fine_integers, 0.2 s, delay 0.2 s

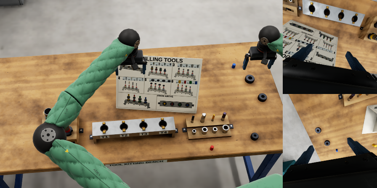R 852 -252 1060, 0 0 -100, 0 100 0, 110. L 798 354 1127, 0 0 -100, 0 100 0, 110. Base. Camera -234 355 2426, 57 -3 -82, -5 -100 0
85154,-25192,106044,-14,-31394,13,11000,79786,35430,112706,-7,-31396,-12,11000,0,0,0

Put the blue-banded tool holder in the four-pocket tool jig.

85115,-25178,106110,-12,-31409,16,11000,79744,35462,112742,-4,-31408,-4,11000,4504,2455,15
